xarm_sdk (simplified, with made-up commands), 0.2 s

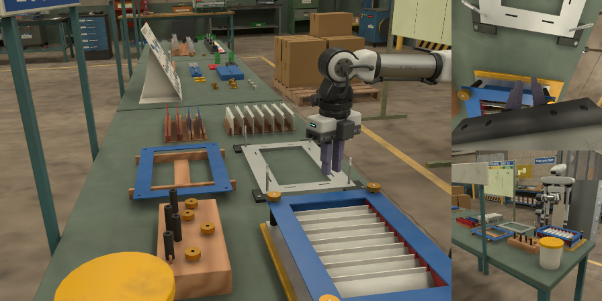R 934 -39 115, 0 0 -100, -100 0 0, 19. Base. Camera 1533 606 488, -43 -83 -36, -88 48 -3
arm.set_servo_cartesian([934.5, -39.3, 115.3, -179.8, 0.1, -90.0])
arm.set_gripper_position(144)
base.move(0.0, 0.0, 0.0)

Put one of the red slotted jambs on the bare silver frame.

arm.set_servo_cartesian([934.4, -39.4, 115.0, -179.7, 0.1, -90.2])
base.move(2.1, -3.5, -0.2)
